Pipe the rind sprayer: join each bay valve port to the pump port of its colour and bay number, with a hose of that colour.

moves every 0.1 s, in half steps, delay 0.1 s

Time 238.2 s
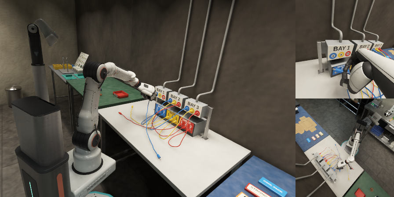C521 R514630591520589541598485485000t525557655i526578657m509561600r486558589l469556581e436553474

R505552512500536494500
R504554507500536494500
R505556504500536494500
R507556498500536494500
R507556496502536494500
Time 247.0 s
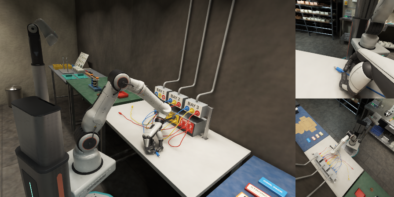C521 R526673470525588460415500448000t526553654i526578656m509562605r486557594l470555585e465561472

Rt498503500i500495500
R499506498t499504500i500499500
R499496498t499501499i500498499
R499484498t499503499i501496498m500500498r500501498l500500498
R499468502m500500496r500501496l500501497
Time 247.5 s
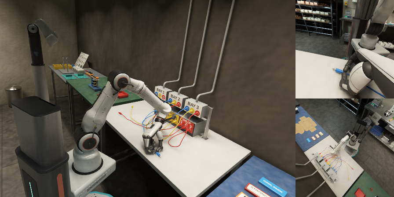C521 R526671470524588460415500448000t525554654i526576657m509562605r486557593l470555584e464561471

R500456508i501495498m500500495r500500496l501500496
R500454515m500500495r500500496l501501496
R499460518m500500496r500500496l500501497
R499476512t500504498m500500497r499501497l500501498
hold
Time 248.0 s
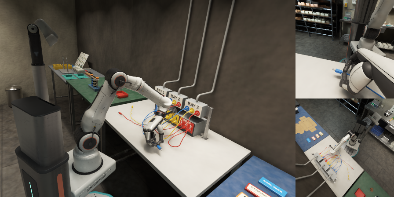C521 R526661474524588460415500448000t525554655i527575657m509562597r486558587l470557578e461559470

hold
Rm500500499r500501499l500500499
R498498499m500500498r500501498
Rl501500498
hold
R498498501r500501499
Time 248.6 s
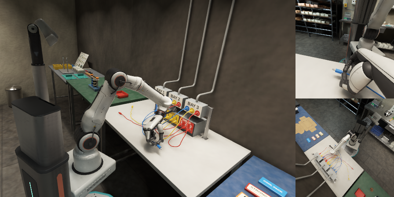C521 R526661474524588460415500448000t525554655i527575657m509562595r486559585l470557576e461559470

Rm500501499
hold
hold
R497484518500492500500m500499501r500500501l500500501
R495466540498482499500m500499502r500499502l500500502
R488452561498474499500m500499503
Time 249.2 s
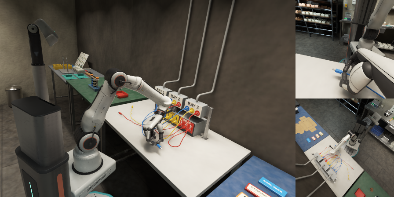C521 R526659477526588461417500444000t525554655i527575657m509562595r486559585l469557577e459558471

R487444575498470501500m500500503r500500502l501500502
R483442587496466501500r500500502
R480444590496464501500m500500502l501499502
R477448593496464501500m500500502r500499501
R479450594498464499500r500499501
